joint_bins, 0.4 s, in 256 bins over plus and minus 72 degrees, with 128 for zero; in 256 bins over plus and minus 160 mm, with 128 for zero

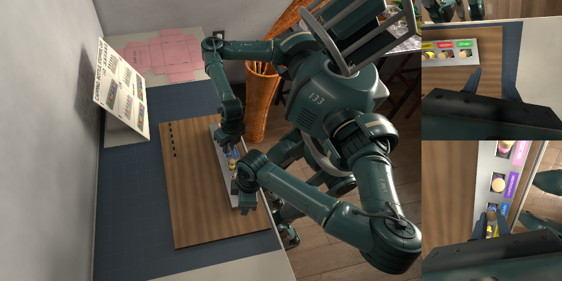R joints 88 22 -96 115 -94 85 160, 348 -29 77, 0 0 -100, -92 -39 0, 21. L joints 126 58 -122 123 -75 79 -138, 375 241 161, 0 0 -100, 28 96 0, 45. Torso joints 369. Base. Camera 551 571 914, -14 -61 -78, -98 22 0

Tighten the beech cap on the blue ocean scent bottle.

128 128 128 128 128 128 129 81 128 128 128 128 128 128 128 104 128 128 128 128
